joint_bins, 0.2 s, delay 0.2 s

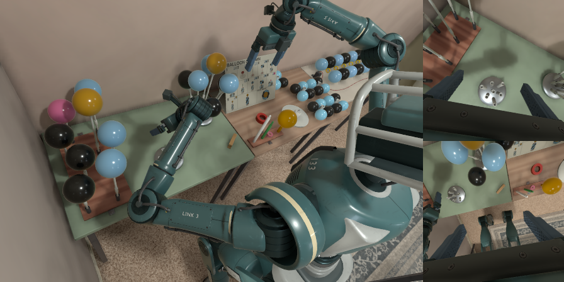R joints 134 11 -112 67 -46 97 -130, 477 -54 469, 0 0 -100, 0 -100 0, 110. L joints 54 42 -47 112 38 -103 63, 527 241 226, 50 18 -85, 30 -95 -2, 110. Torso joints 304. Base. Camera 43 534 908, 41 -47 -78, -51 -83 23

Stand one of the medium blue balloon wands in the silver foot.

128 128 128 128 128 128 128 255 97 116 151 127 92 147 124 255 128 128 128 128
